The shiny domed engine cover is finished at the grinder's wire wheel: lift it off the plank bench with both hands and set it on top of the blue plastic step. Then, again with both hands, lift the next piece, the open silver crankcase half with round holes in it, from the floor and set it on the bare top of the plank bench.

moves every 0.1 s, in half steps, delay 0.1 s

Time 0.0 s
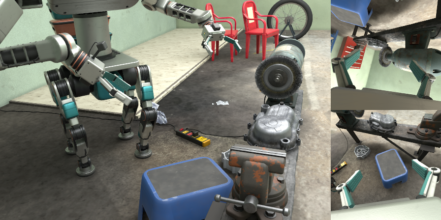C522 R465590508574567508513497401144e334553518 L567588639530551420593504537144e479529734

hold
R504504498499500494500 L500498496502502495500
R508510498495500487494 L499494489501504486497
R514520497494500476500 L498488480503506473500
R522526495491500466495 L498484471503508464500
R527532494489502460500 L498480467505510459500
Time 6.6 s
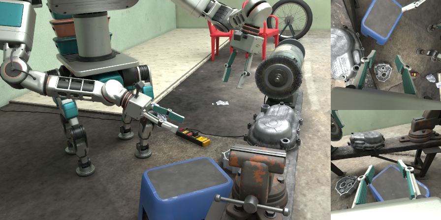C522 R502621517588539472471498404073e364572533 L559594546470595496440485579058e564548631

L537514475497540474497e480508461
L542512477498542476500
L545510478499542478496
L548510480499544478500
L553508480500544479497
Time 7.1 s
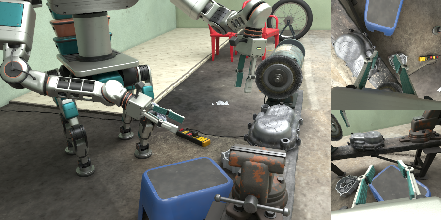C522 R502621517588539472471498404073e364572533 L568597541487599501466495594050e560549623

L556506481501544481500
L558506481503544485496
L559504483504546486500
L563502486505548488500
L564500487507548492500
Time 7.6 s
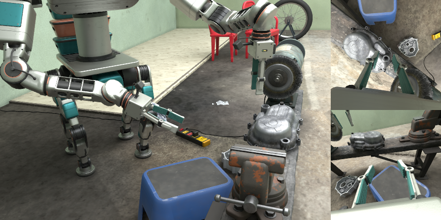C522 R502621517588539472471498404073e364572533 L580599538500600505498495600043e558547615

L567498488508548493495
L566496491510544497500
L564494492511542499500
L556494494511538499500
L549494493509534500497
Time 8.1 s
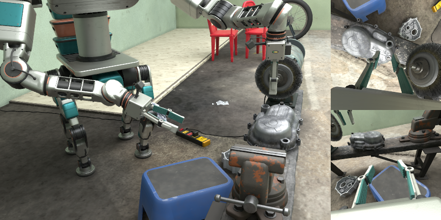C522 R502621517588539472471498404073e364572533 L594598535504599511531488594038e558540606

L538496495507526501500
L530496497506520499500
L520498498504514500500
L511498499
hold
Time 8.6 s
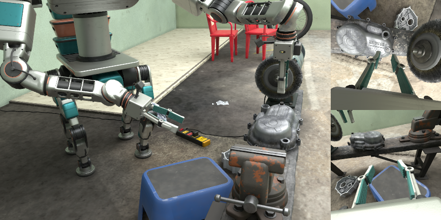C522 R502621517588539472471498404073e364572533 L601597535506599515546483587035e557533599

L502500499499500498500
hold
L500500500
hold
hold
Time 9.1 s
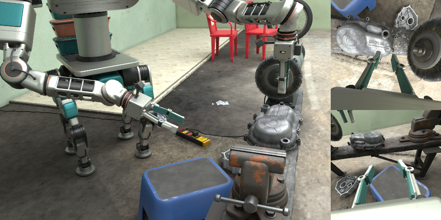C522 R502621517588539473471498404073e364572533 L601597534507599515547483587035e557533599

L503514505
L506534511500498500500
L510554518503496501500
L510566518
L509566516
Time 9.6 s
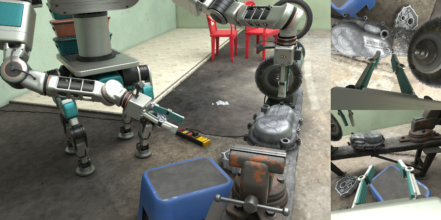C522 R502621517588539473471498404073e364572533 L602603536506598516546483587035e557534599

L507560512500498500500
L505548509
L503534505
L502520504
hold
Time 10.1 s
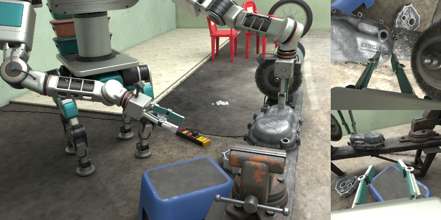C522 R502621517588539472471498404073e364572533 L603613538506598516545483588035e555535598

hold
L502510504502500499464
hold
hold
hold
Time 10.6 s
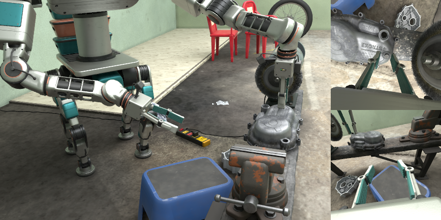C522 R502621517588539473471498404073e364572533 L603613538505599515545484588029e555535598

hold
hold
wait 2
L487498501505494497500
L472488499511486494500
L450480500516474491500
